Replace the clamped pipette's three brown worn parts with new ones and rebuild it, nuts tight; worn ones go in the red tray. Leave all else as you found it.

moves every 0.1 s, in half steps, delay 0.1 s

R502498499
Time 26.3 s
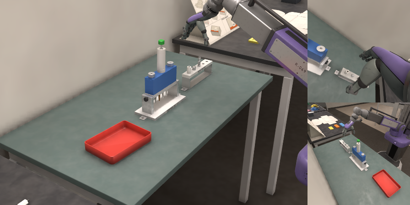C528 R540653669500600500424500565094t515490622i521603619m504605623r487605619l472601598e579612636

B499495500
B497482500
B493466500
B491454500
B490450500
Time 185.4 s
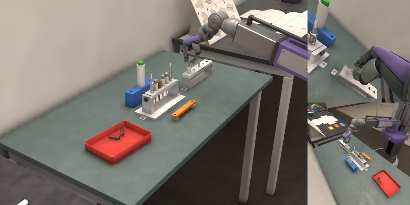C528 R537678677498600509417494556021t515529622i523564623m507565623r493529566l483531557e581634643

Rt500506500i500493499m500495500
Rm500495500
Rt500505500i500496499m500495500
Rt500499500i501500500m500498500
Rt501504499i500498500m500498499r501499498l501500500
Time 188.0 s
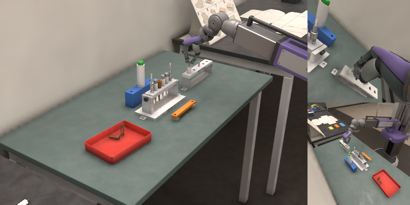C528 R537679677498600509418493556007t515535622i524556621m506558623r493528564l483531557e582636643

R501520502t503520491i498492497m499490495
R501520502t503522490i498491497m499489495
R501522502t502520491
R501524502t503523489i497489496m500487494
R501524502t502523489i497488495m500486493
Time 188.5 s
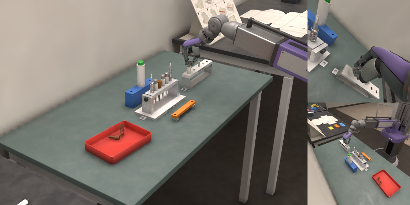C528 R537682677498600509418493556005t516537621i524556622m505558622r493528564l483531557e582638643

R501524502
R501524502i497487495
R499522503
hold
hold
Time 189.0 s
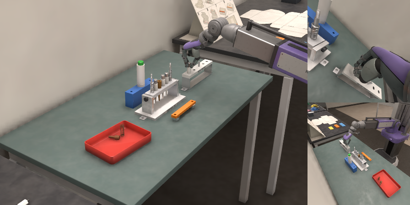C528 R537684677498600509418493556005t516538620i523557621m504558622r493528564l483531557e582640643

R501512502
hold
R501500502
Rt501522490
hold
hold
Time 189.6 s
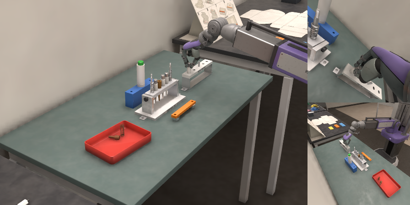C528 R537684677498600509417493556005t516538621i523557621m504558622r493528564l483531557e581640643

R503498501
hold
hold
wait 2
Rt500512496i499493498m501492497r500500499
Rt501500500i500501500m500501500r500500499
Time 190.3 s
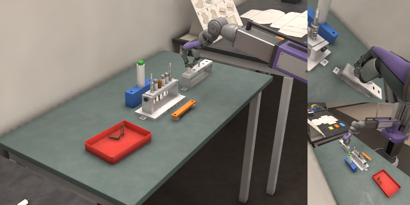C528 R537684677498600509417494556005t515537621i523557621m504558622r493528564l483531557e582640644

Rt500499500r499500500
R500500500r499500500
Rt500499500i500501500m500500499r500500499
Rm500501500r500500499
Rt500495500i500505500m500505500r500500501l500500501
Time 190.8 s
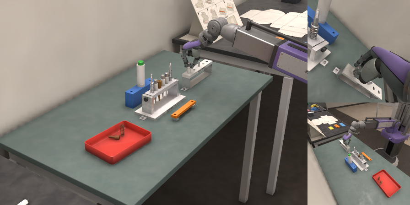C528 R537684677498600509417494556010t516535621i524559622m504560622r492528564l483531557e581640644

Rt499491500i500511501m501509500r499501505l500500502
Rt499491500i500511501r499501506l500500508
Rt500495501i500507501m502504500r499503507l500500506
Ri500501500r500502507l500501509
Rr500502506l500501506
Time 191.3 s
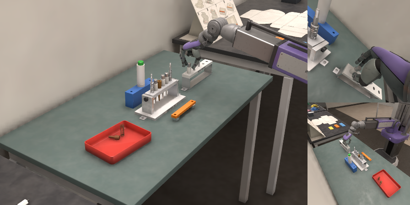C528 R537684677498600509417494556029t515526622i524570623m506569623r492530572l483531563e581640644

Rt500501500i500498500l500501505
hold
Rr500500501l500501502
Rl500501502
R502490499l500501502
R502476499
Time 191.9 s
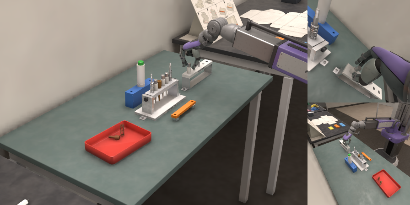C528 R537684677498600509417494556027t515527622i524568623m506569623r492532578l482532570e581639643

R495456487
R479440464497500499500
R462436443
R452438431499500498500
R449444421499500498500
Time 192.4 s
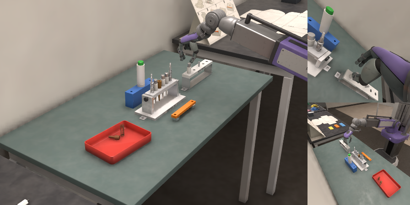C528 R531672669499600508417495556027t515527622i524568623m506569623r492532578l482532570e575628636

R447452418498500497500
R443458415496500498500
R442466413
R440474410497500499500
R441486412
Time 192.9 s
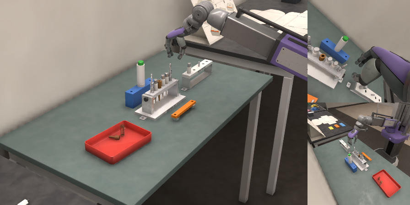C528 R517661647501600506418497557027t515527622i524568623m506569623r492532578l482532570e561619618

R444512417497500499500
R452542426497500499500
R466568446497500499500
R484582472
R498578492
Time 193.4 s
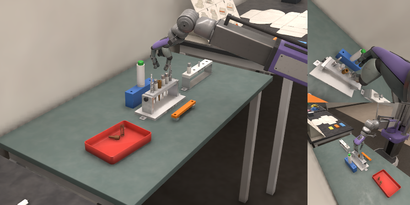C528 R504670629503600505418499557027t515527622i524568623m506569623r492532578l482532570e551628605

R502562499
R503536501
R503514501
R503502501
hold
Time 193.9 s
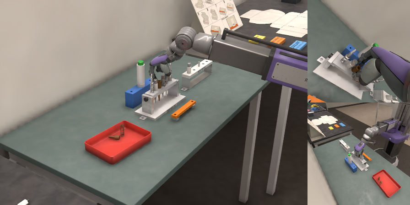C528 R504682628502600505418499557027t515527622i524568623m506569623r492532578l482532570e551636605

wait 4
R503496501
hold
hold
R503498501
hold
Rt500503500i500497500m500497500
Rt500505500i500496500m500496500
Ri500496500m500496500
Rt500504500i500495500m500496500
